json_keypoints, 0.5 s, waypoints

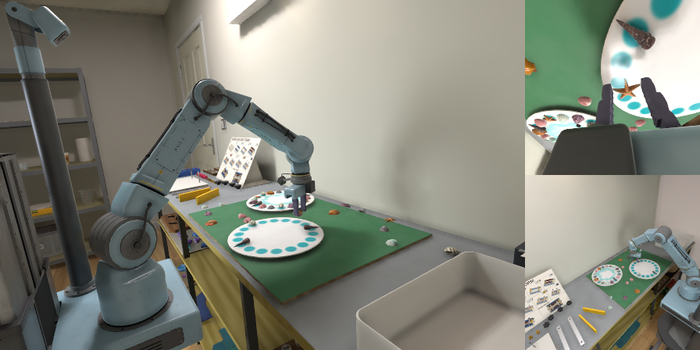R 600 48 912, 0 0 -100, -91 -40 0, 37. Camera 58 -699 1221, 46 86 -20, 87 -49 -9
{"arm": {"points": [599.4, 47.5, 1031.8, 625.6, 59.4, 911.8, 573.6, 36.4, 911.7]}}

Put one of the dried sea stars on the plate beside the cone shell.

{"arm": {"points": [481.0, 99.0, 1025.1, 503.5, 100.0, 905.0, 457.2, 98.3, 905.3]}}
